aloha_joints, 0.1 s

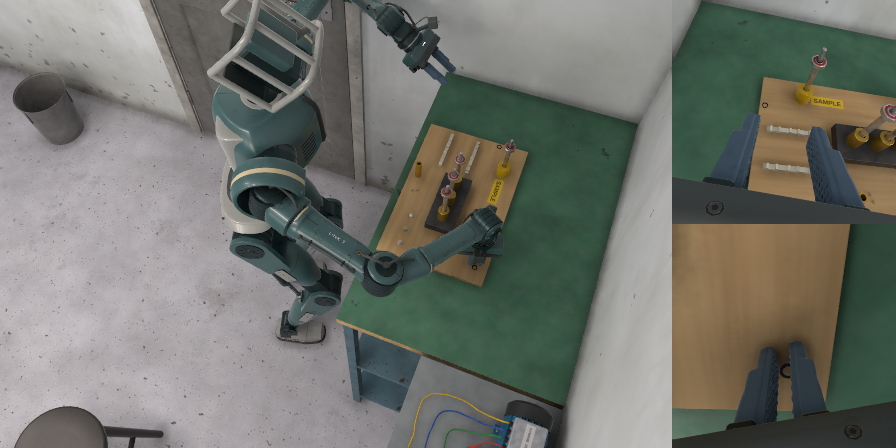R joints 76 36 -88 71 -98 80 -47, 556 -239 24, 0 1 -100, 99 -13 0, 11. L joints 75 71 -64 130 63 -57 -142, 487 201 265, 72 -36 -59, -45 -89 0, 39. Torso joints 420. Base. Camera 291 -1004 1601, -6 49 -87, 100 2 -6
[1.307, 1.233, -1.114, 2.272, 1.097, -0.998, -2.475, 0.36, 1.334, 0.634, -1.541, 1.246, -1.710, 1.398, -0.822, 0.10, 0.420, 0.000, 0.000, 0.000]

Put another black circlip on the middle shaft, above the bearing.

[1.307, 1.232, -1.114, 2.272, 1.097, -0.999, -2.475, 0.36, 1.331, 0.666, -1.544, 1.264, -1.707, 1.393, -0.939, 0.10, 0.420, 0.000, 0.000, 0.000]
